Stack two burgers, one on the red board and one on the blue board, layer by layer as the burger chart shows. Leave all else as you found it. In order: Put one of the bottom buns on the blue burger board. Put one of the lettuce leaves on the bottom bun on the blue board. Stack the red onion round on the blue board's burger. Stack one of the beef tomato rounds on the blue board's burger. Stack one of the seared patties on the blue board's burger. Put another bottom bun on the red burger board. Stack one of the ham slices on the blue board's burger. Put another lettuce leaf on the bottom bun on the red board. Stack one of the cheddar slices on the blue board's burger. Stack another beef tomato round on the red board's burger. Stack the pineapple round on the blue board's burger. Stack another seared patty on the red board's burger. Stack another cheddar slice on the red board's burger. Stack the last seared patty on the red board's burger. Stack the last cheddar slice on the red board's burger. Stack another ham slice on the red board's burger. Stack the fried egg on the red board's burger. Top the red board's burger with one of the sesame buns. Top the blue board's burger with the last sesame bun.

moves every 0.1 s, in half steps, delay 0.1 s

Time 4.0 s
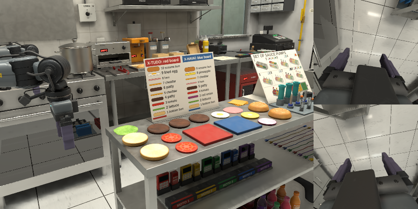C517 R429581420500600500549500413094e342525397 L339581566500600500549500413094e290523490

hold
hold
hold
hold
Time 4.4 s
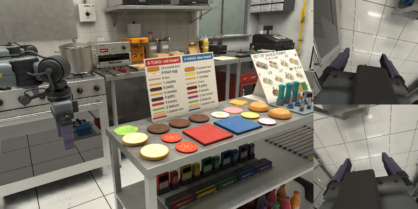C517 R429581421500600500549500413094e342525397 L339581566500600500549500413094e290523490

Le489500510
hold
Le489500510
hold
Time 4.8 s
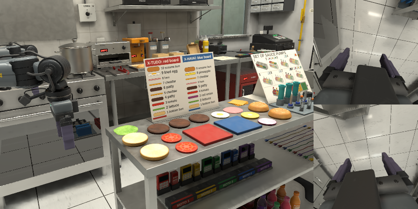C517 R429581421500600500549500413094e342525397 L339581566500600500549500413094e288523492

hold
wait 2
B500498502
B501494504
B503490507
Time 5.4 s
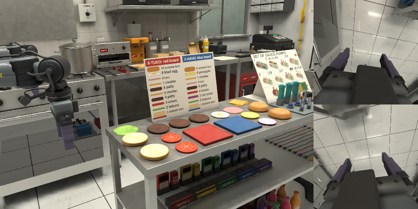C517 R429582421500600500549500413094e343525396 L339581566500600500549500413094e288523491

B504486511
L502500501 B504482514
B505479517
B506475520
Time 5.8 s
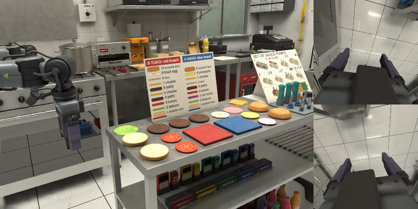C517 R434582420500600500552500414094e348525393 L340581562500600500552500414094e291523486

B507471523
B508467526
B509464529
B510461531
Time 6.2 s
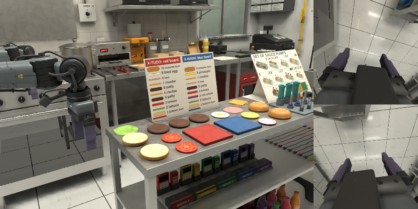C517 R447582417500600500559500419094e366525383 L341581552500600500559500419094e300523470

B511458534
B512454536
B513451539
B513448541
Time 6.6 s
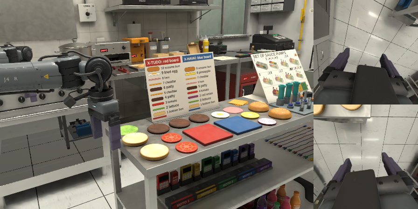C517 R462582416500600500566500425094e383525375 L345581540500600500566500425094e310523457

B514446543
B515443545
B516441547
B517439549
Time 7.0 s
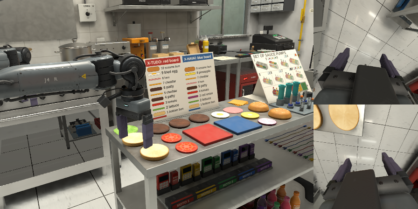C517 R487582417500600500576500436094e418525364 L352581522500600500576500436094e333523432

B517437550
B518435552
B518433553
B519432554
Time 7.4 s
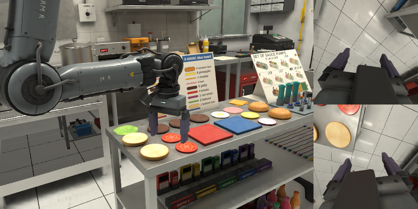C517 R509582422500600500585500447094e444525360 L361581507500600500585500447094e351523418

B519431555
B520430556
B520429557
B520429557
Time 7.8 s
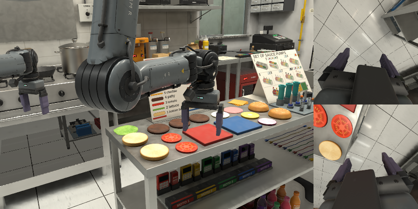C517 R539582433500600500593500464094e492525360 L377581489500600500593500464094e389523397

B519429557
B520429557
B520428557
B520429556
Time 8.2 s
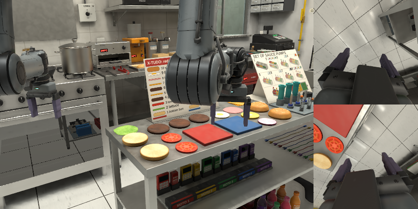C517 R564582448500600500598500481094e531525369 L395581474500600500598500481094e422523386

B519430556
B519431556
B519431555
B519432554
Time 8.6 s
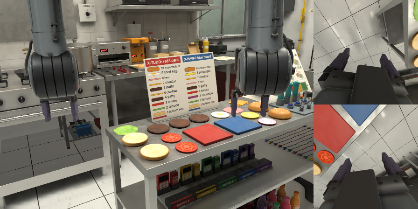C517 R582582465500600500600500496094e558525379 L412581465500600500600500496094e448523382

B518434553
B518436551
B517437550
B516439548
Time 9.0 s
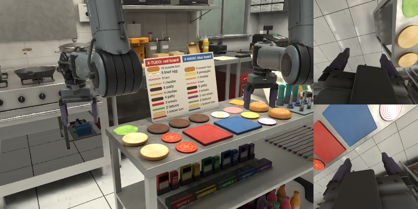C517 R602582488500600500599500514094e596525402 L434581457500600500599500514094e488523383

B515442546
B515444545
B515447543
B514449540
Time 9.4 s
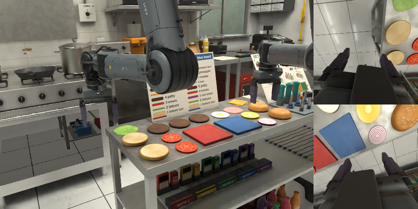C517 R612582506500600500596500527094e615525416 L450581454500600500596500527094e510523386

B512452538
B511455536
B510458533
B510462531
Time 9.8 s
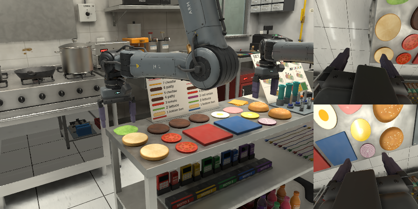C517 R620581524500600500592500538094e633525435 L465582453500600500592500538094e532523393

B509465528
B508468525
B507472522
B506476519
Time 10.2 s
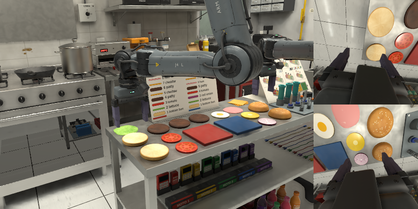C517 R625581538500600500589500546094e645525451 L476581453500600500589500546094e549523399

B505480516
B504484513
B503487510
B502491507
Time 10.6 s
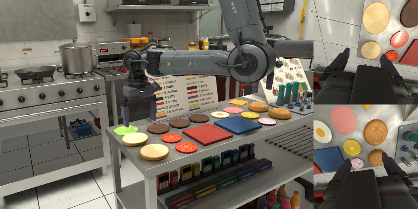C517 R627581547500600500586500551094e653525462 L483581454500600500586500551094e559523404

B501495504
hold
hold
hold
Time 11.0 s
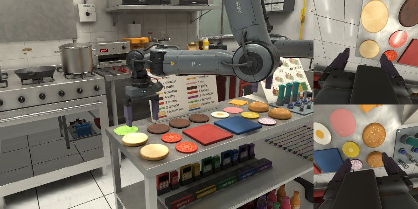C517 R627581549500600500586500552094e653525463 L484581454500600500586500552094e560523405

hold
hold
B492498497
B480494492
B472492489
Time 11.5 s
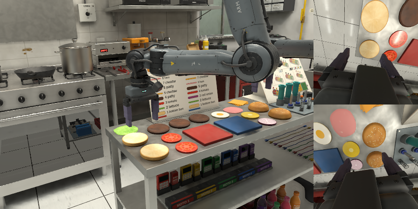C517 R627581548500600500586500552094e654525462 L484581454500600500586500552094e561524404

B475493490
B487496495
hold
hold
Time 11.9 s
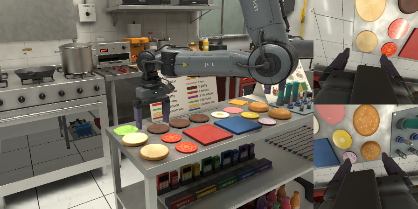C517 R639582539500600500587500549094e662525453 L494582449500600500587500549094e567523398

hold
hold
hold
hold
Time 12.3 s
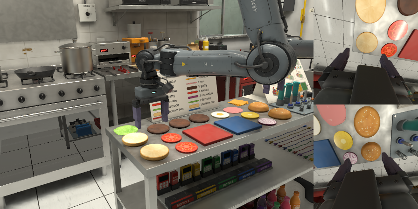C517 R638581540500600500587500549094e662525454 L493581450500600500587500549094e567523399

L502516501
L502536501
L504552501
L504562501
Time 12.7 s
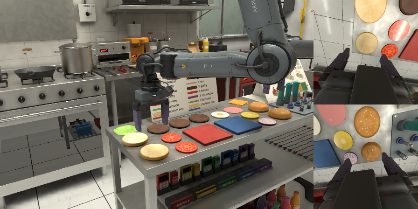C517 R638581540500600500587500549094e662525454 L493585450500600500587500549094e567524399

L504556499
L504540501
L501522502
L500506500
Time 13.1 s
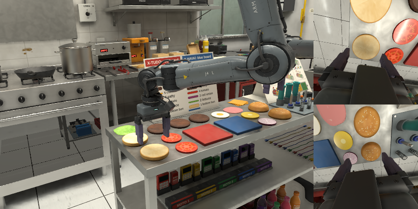C517 R638581540500600500587500549094e662525454 L494598450500600500587500549094e568524402

hold
hold
L499522502
L499542502
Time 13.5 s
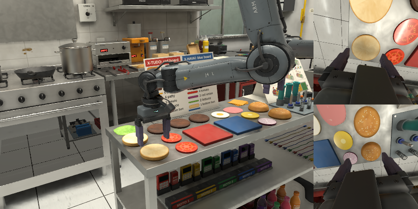C517 R638581540500600500587500549094e662525454 L494598450500600500587500549094e568524403

L500544500
L500540500
L500538500
L500532500
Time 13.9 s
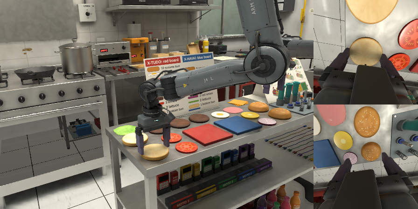C517 R638581540500600500587500549094e662525454 L494608450500600500587500549094e567525406

L502520501
hold
L501504498
L499504498499500502490
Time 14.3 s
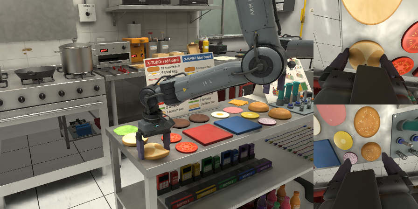C517 R638581540500600500587500549094e662525454 L494611451500600500587500549094e567525407

L501504498499500502490
L501504498500500500490
hold
L499502498498500501490
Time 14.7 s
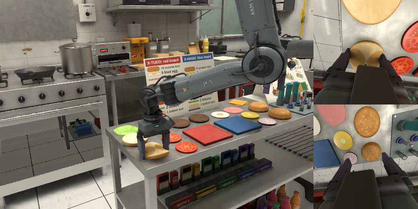C517 R638581540500600500587500549094e662525454 L494611451501600501587499549085e567525408

hold
L499502498499500502497
L501502498499500502500
L501500498
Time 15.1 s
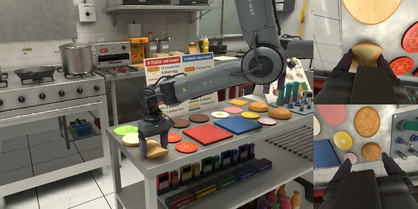C517 R638581540500600500587500549094e662525454 L494611451501600501587499549072e567525407

L499486498
L500470500
L511458507
L525454515
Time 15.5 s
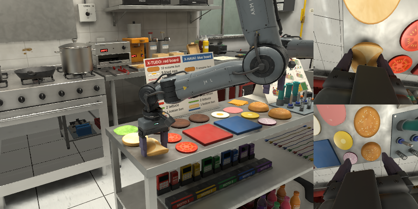C517 R638581540500600500587500549094e662525454 L494608451500600500587500549072e567525406

L544464528
L558478538
L555488535
L541492527
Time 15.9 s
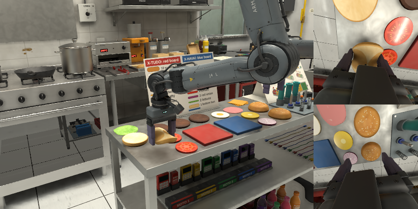C517 R638581540500600500587500549094e662525454 L505600457500600500587500549072e567523396

L521496514
hold
hold
hold
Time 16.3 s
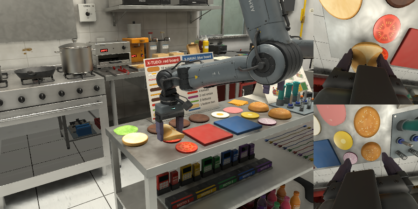C517 R638581540500600500587500549094e662525454 L509599460500600500587500549072e567523395

hold
L499500502500500500503
Le494500492
hold
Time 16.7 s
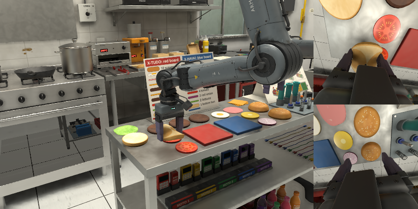C517 R638581540500600500587500549094e662525454 L509599460500600500587500549072e566523394

Le494498490
L513500507
L528500518500500500497
L549500533
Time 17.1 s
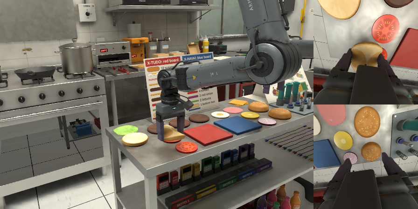C517 R638581540500600500587500549094e662524454 L511599462500600500587500549075e564522391

L568502547500500500508
L581502554
L586502558501500498500
L588502558
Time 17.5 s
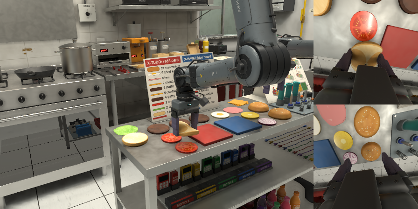C517 R638581540500600500587500549094e662524454 L528600473500600500587501549074e554523389

L588502558
L587502556
L587502556
L588502558
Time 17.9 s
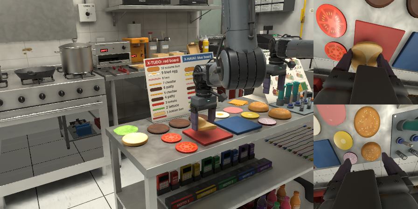C517 R638581540500600500587500549094e662524454 L548600485500600500587500549074e547526398

L588502558
L588500558
L587500556
L586502558
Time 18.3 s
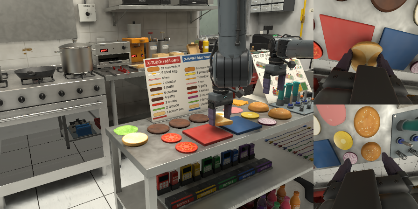C517 R638581540500600500587500549094e662524454 L568601497500600500587500549074e548528413

L586502558
L578504551e530494559
L562510541e529492549
L537516524e529494532
